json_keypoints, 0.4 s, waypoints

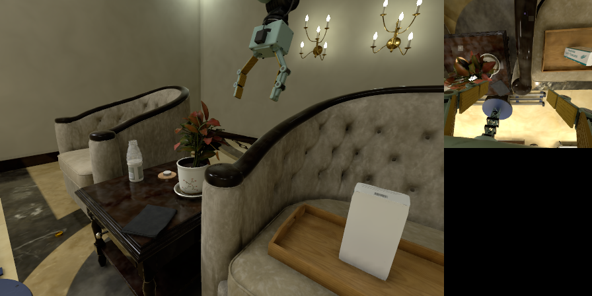R 950 -263 916, -33 1 -94, -2 -100 0, 160. Base. Camera 391 -754 940, 62 73 -28, 77 -64 2
{"arm": {"points": [989.6, -263.2, 1029.0, 952.2, -172.5, 915.5, 948.3, -352.6, 915.8]}, "base": [0.0, 0.0, 0.000]}

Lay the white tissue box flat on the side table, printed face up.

{"arm": {"points": [989.5, -263.8, 1028.9, 952.1, -172.9, 915.5, 948.2, -353.0, 915.5]}, "base": [19.9, -125.6, 0.053]}
